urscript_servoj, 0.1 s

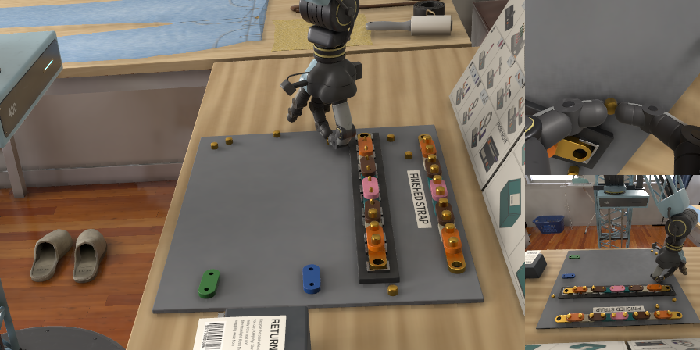R joints 7 54 33 102 -40 37 -69, 687 214 778, -4 6 -100, -44 89 7, 7, tips 0 -18 158, 30 116 164, 0 13 160, -30 112 168. Torso joints 496. Camera 714 -1305 1512, -10 88 -47, 99 6 -9
servoj([0.1282, 0.9479, 0.5826, 1.7800, -0.6924, 0.6469, -1.1992])
rq_move(243)
set_thumb([0.000, -0.018, 0.158])
set_index([0.030, 0.116, 0.164])
set_middle([0.000, 0.013, 0.160])
set_ring([-0.030, 0.112, 0.168])
set_torso([0.496])

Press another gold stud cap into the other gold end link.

servoj([0.1549, 0.9188, 0.6184, 1.7811, -0.6792, 0.6898, -1.2549])
rq_move(255)
set_thumb([0.000, -0.003, 0.149])
set_index([0.030, 0.109, 0.169])
set_middle([0.000, -0.010, 0.145])
set_ring([-0.030, 0.110, 0.169])
